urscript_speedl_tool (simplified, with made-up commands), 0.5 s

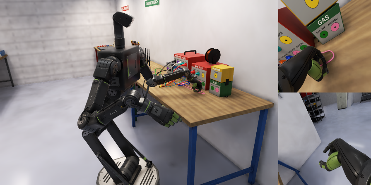R 147 436 829, 64 61 47, 58 1 -81, 19, tips 14 23 124, 15 71 125, 6 44 74, -10 40 66, -22 39 59. L 487 640 1684, 4 100 -8, -93 0 -38, 0, tips 18 -37 106, 19 -52 108, 6 -44 63, -10 -42 57, -22 -42 51. Base. Camera 1457, -2 34 94, 100 5 0

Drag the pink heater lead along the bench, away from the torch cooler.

right: speedl(in_tool([0.000, 0.000, 0.000, 0.00, 0.00, 0.00]), a=5)
right: rq_move(204)
right: set_thumb([0.000, 0.000, 0.000])
right: set_index([0.000, 0.000, 0.000])
right: set_middle([0.000, 0.000, 0.000])
right: set_ring([0.000, 0.000, 0.000])
right: set_little([0.000, 0.000, 0.000])
left: speedl(in_tool([0.001, 0.000, -0.007, 0.00, 0.00, 0.00]), a=5)
left: rq_move(253)
left: set_thumb([0.000, 0.000, 0.000])
left: set_index([-0.001, 0.003, -0.002])
left: set_middle([0.000, 0.000, 0.000])
left: set_ring([0.000, 0.000, 0.000])
left: set_little([0.000, 0.000, 0.000])
set_base([0.000, 0.000, 0.000])
